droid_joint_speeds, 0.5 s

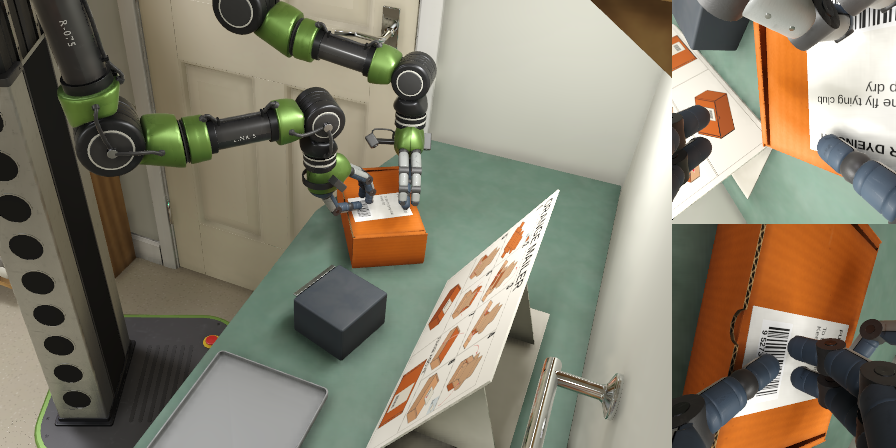R joints -19 -1 93 0 -91 -13, 515 -50 93, 56 34 -75, 64 40 66, 6, tips 0 -12 145, 12 11 147, -12 11 147. L joints -19 32 48 4 -79 -75, 603 -71 108, -4 -69 -72, 5 72 -69, 70, tips 0 30 142, 12 -56 147, -12 -56 147. Torso joints 746. Base. Camera 437 -1145 908, 2 78 -62, 100 -1 2

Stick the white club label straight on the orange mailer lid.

[0.00, 0.00, 0.00, 0.00, 0.00, 0.00, 0.73, 0.000, -0.003, 0.000, 0.000, 0.000, 0.000, 0.000, 0.000, 0.000, -0.07, 0.02, 0.03, -0.12, -0.07, 0.10, 0.00, 0.000, 0.026, -0.009, 0.000, 0.000, 0.000, 0.000, 0.000, 0.000, -0.001, 0.000, 0.000, 0.000]
